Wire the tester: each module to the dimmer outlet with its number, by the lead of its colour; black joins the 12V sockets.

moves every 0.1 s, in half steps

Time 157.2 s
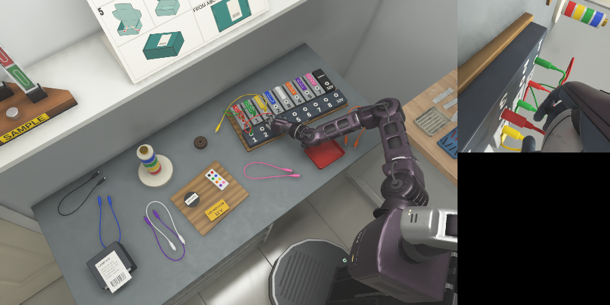C565 R543794425481538591402498480012t514523590i514557591m505536561r492534553l482533547e629738392

hold
Rr500500502
Rl500500501
Rl500500501
Rl500500501
R501502497l500500501
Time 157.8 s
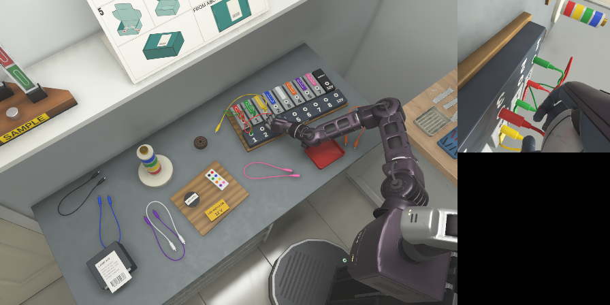C565 R543794425481538591402498480011t514523590i514557592m505536562r492534555l482533549e629738392

hold
hold
hold
R502488483
R505474469
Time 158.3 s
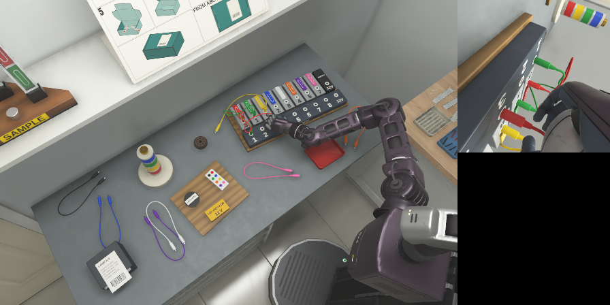C565 R543794424481538591402498480011t514523590i514557592m505536562r492534555l482533549e629738392

R507454461
R507442461
R504438472
R501436486
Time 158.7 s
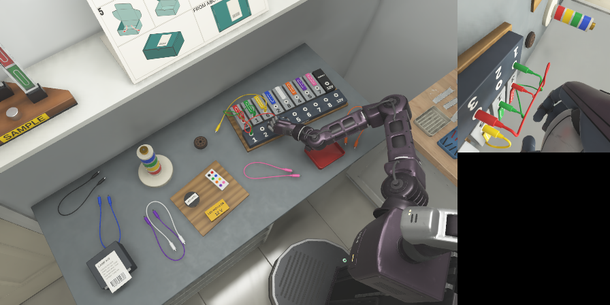C565 R545784417481538591402498480011t514523590i514557592m505536562r492534555l482533549e633733392

R496418498495502499500
R494400501487506498500
R494406501472512496500
R497432502457518493500
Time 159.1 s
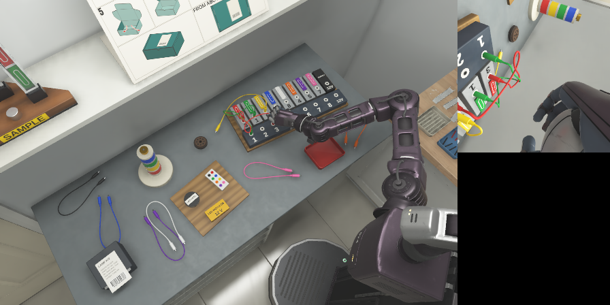C565 R544768418485545588401498484011t514523590i514557592m505536562r492534555l482533549e636726392

R498458501442520492500
R499478503436522493500
R499488503435524496500
R499494503434524499500
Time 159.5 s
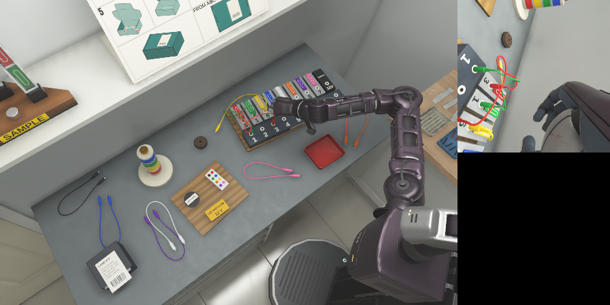C565 R545764418498575566400499499011t514523590i514557592m505536562r492534555l482533549e635723393

R497498502436524501500
R498502504439522503500
R498504501453518502500
R500506500469512502500
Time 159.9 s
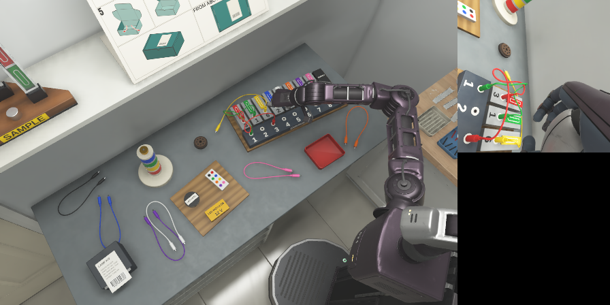C565 R545764418504594532401500513011t514523590i514557592m505536562r492534555l482533549e632723394

R499504498484506500500
hold
hold
hold
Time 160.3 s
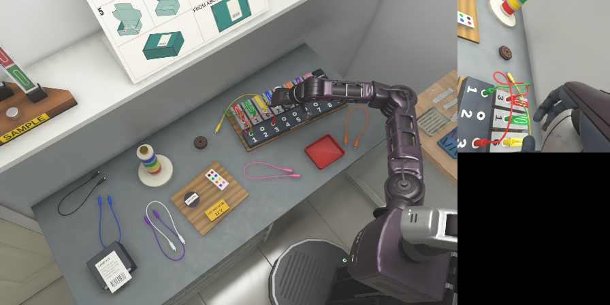C565 R544765418505597525401501516011t514523590i514557592m505536562r492534555l482533549e631724394

B502501501
B506505505
B513511511
R495500496500500500500 B521518518
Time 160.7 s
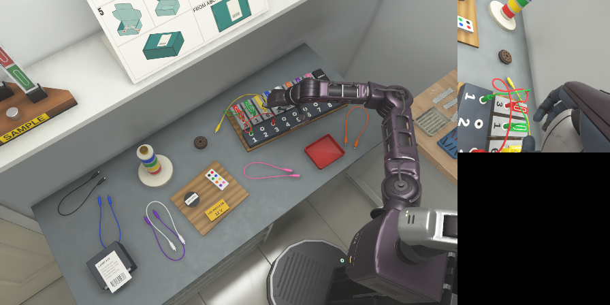C565 R539765415504597525401500514011t514523590i514557592m505536562r492534555l482533549e627724393

B529523524
B535529529
B540534534
B545539539
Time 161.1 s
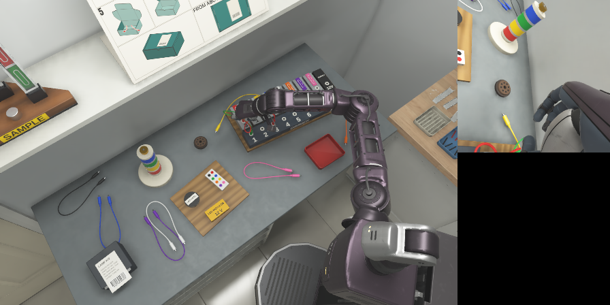C565 R508765403501597526400500505011t514523590i514557592m505536562r492534555l482533549e601724389

B549542543
B552544545
B554547547
B556549548
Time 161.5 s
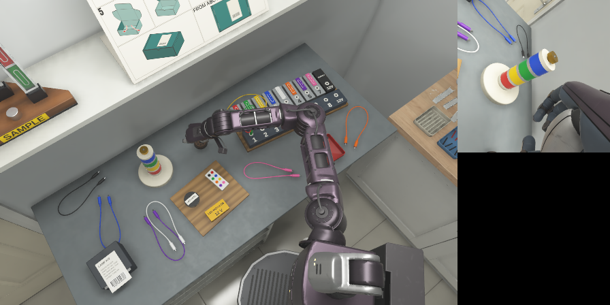C565 R464765379498597526400500492011t514523590i514557592m505536562r492534555l482533549e560724378

B556549548
B555548548
B554547547
B553546546
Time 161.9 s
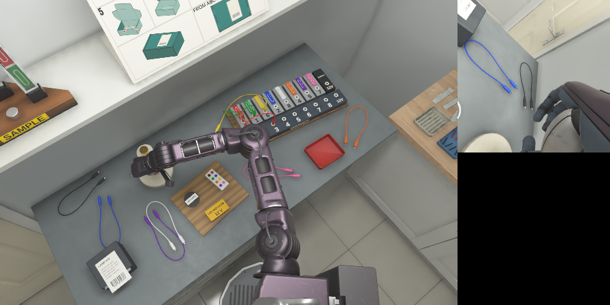C565 R423765349495597525402500479011t514523590i514557592m505536562r492534555l482533549e518724360

B549542542
B545539539
B540534534
B534529529
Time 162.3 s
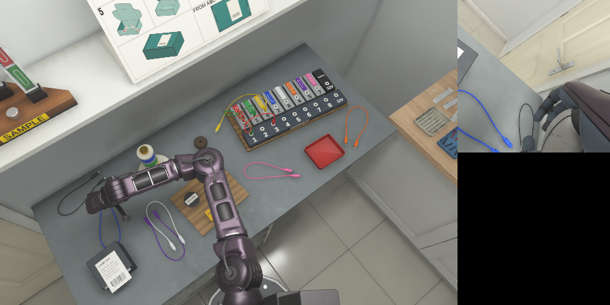C565 R393765321492597525405501469011t514523590i514557592m505536562r492534555l482533549e485723342

B528523524
B521517518
B514511512
B507505506
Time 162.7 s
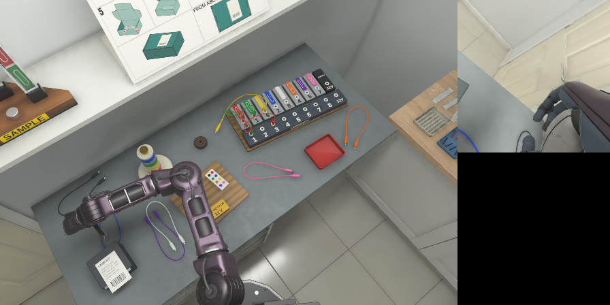C565 R382765308491597524407501464011t514523590i514557592m505536562r492534555l482533549e470723331

hold
hold
hold
hold
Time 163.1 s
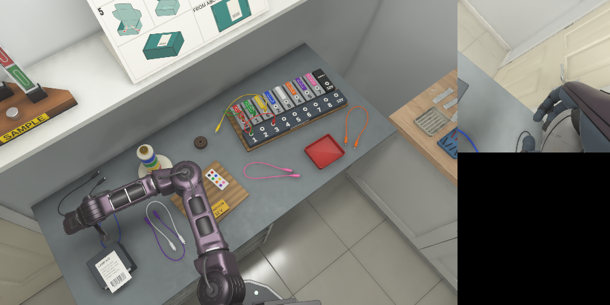C565 R382765308491597524407500464011t514523590i514557592m505536562r492534555l482533549e469724331

hold
hold
hold
hold
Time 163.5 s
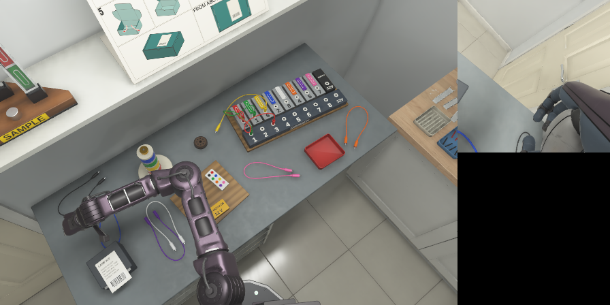C565 R382765308491597524407500464011t514523590i514557592m505536562r492534555l482533549e469724331

R500498516
R498498540
R495506582
R490520614
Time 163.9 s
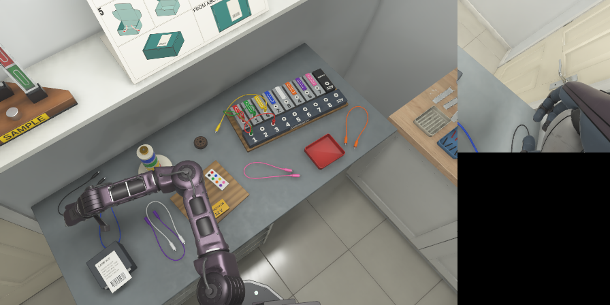C565 R381766318491597524407500464011t514523590i514557592m505536562r492534555l482533549e470723331

R491544635
R491566635
R492592618
R491612600
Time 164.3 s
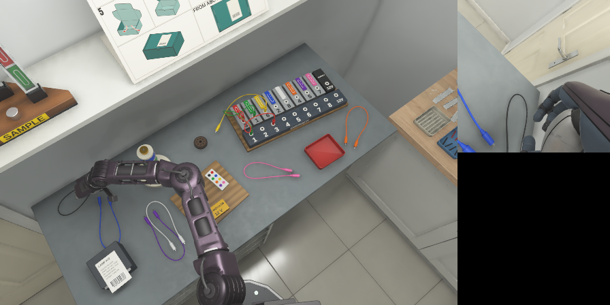C565 R379779342491597523407500464011t514523590i514557592m505536562r492534555l482533549e469726330

R494626573
R497630550
R500610528
R502578511
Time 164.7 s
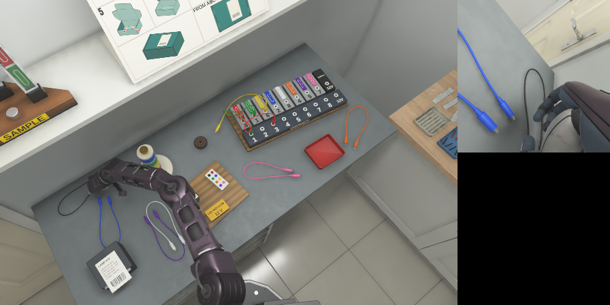C565 R378801352491597524407500464011t514523590i514557592m505536562r492534555l482533549e461737325

R501540502
hold
hold
hold
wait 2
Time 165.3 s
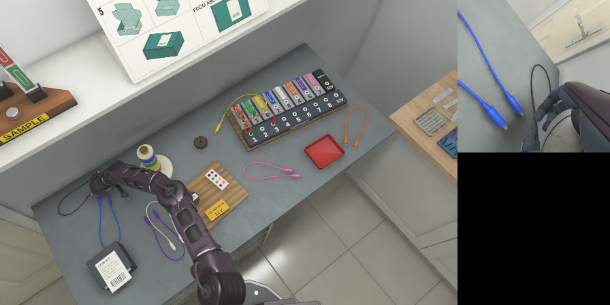C565 R378805352491597524407500464011t514523590i514557592m505536562r492534555l482533549e459741323

R501496495
hold
hold
R501496497
hold
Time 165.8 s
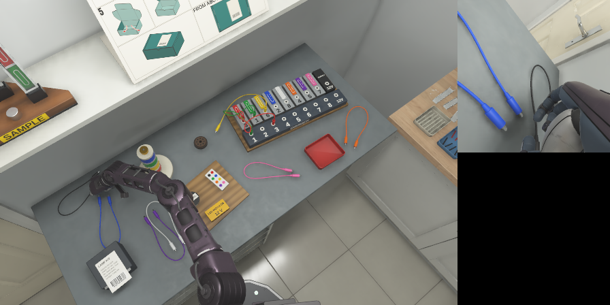C565 R378805352491597524407500464011t514523590i514557592m505536562r492534555l482533549e459740323

hold
R508512482
R513528467
R518544455
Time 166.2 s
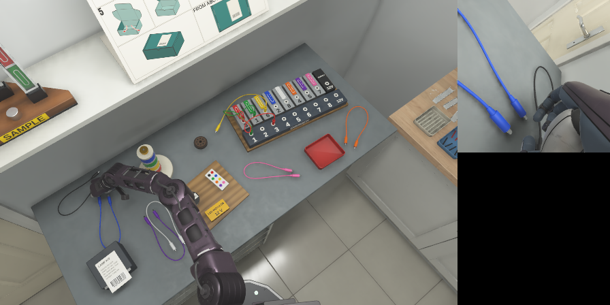C565 R379806350491597524407500464011t514523590i514557592m505536562r492534555l482533549e461741324

R517548458e511508503
R511544471
R505532485
R501518495
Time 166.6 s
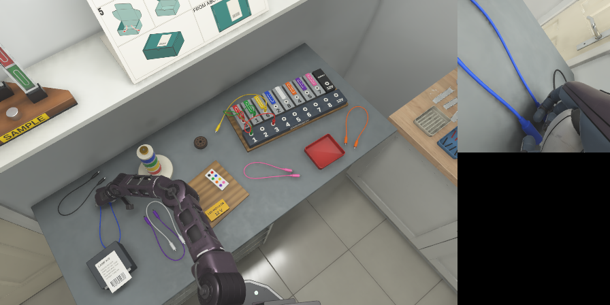C565 R381815344491597524407500464011t514523590i514557592m505536562r492534555l482533549e462743323

hold
hold
hold
Rt500504500i500495500
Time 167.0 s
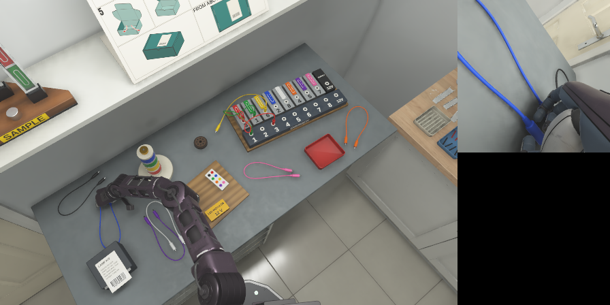C565 R381816344491597524407500464011t514523590i514556591m505536562r492534555l482533549e461743323

hold
Rt500504500
Ri500496500
Ri500496501
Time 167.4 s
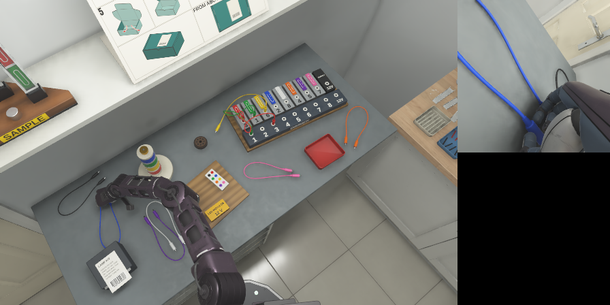C565 R381816344491597524407500464005t514527590i515552591m505536562r492534555l482533549e461743323

Rt500501500i500496501
Rt500498500i500500501
Rt501501499i501498499r500500499l501500500
Rt501504497i501496497m500500498r500500497l501500498
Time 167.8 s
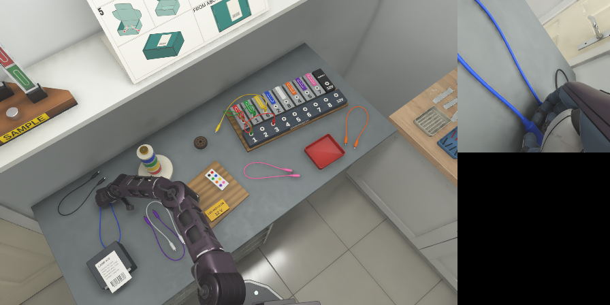C565 R381816344491597524407500464004t514526590i515550592m505536562r492534555l482533549e461743323

Rt501507497i501493497m500500497
hold
Rt500505499i500495499m500500497r500500498l500500498
Rt500502499i500498499r500500498
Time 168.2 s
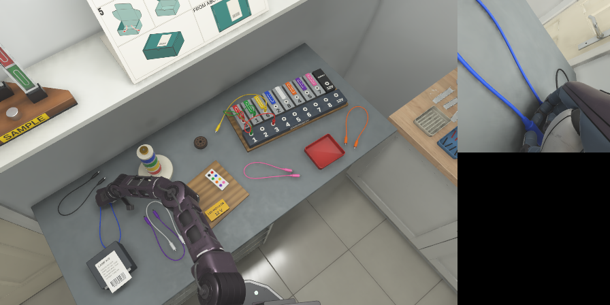C565 R381816344491597524407500464002t515528590i515548591m505536559r492534552l482533547e461743323

R501494497t500502499m500500497r500500498l500500498
R501490497r500501498l500501498
R501484497m500501498l500501499
R501482497m500501500
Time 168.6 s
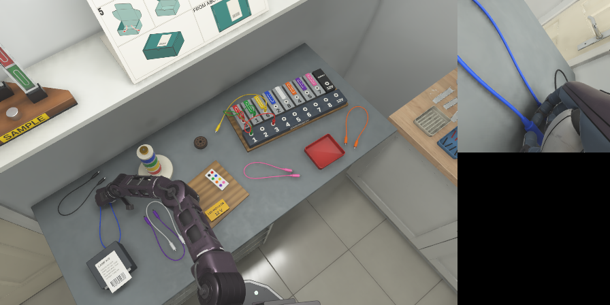C565 R381815344491597524407500464003t514528590i515548591m506537556r492535550l482534545e462742324

hold
R502492496
hold
hold
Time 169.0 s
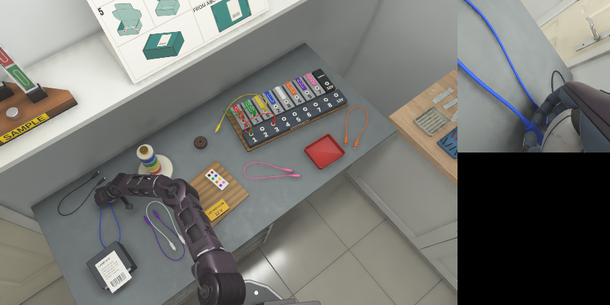C565 R381813344491597524407500464003t514528590i515548591m506537556r492535550l482534545e462741324

hold
R501482497498504504500t501505498i501495497l500500501
R501460497495510507500t501509496i502491495l501500500
R500422496492520514500t501511495i502490494m500500498r499501499l500500499
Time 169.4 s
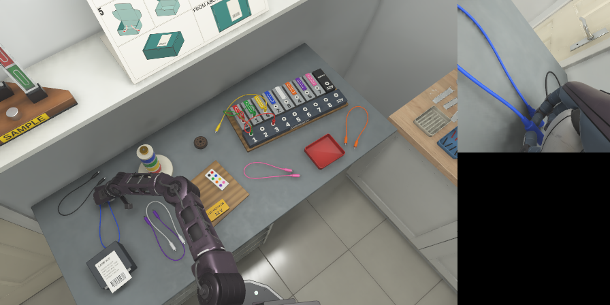C565 R381809344489597523405497468002t515528589i516548591m506537556r492535550l482534545e464740326

R497390490491528519500t501512495i502489494r499501498
R490366483489532525500m500500498l500500498
R483358475487534526500t502513493i503487492m500500498l500501499
R477356469487536529500t502513494m500501498r500501499l500501499
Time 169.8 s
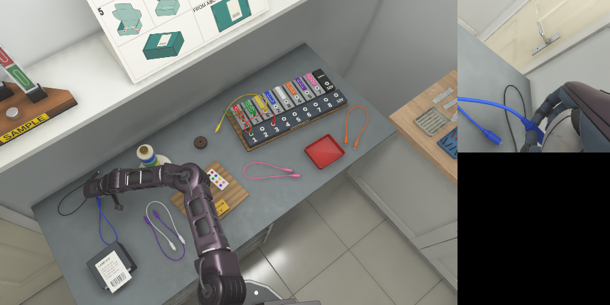C565 R378785341479596519403481488001t514529590i515548591m506537553r491536548l482535543e472728331

R474358464489536529500t502511495i502489494
R472360461492536530500t502513494i503487492
R471362459494536529500t502516491i503484489
R479360459495536531500t503518489i503482487
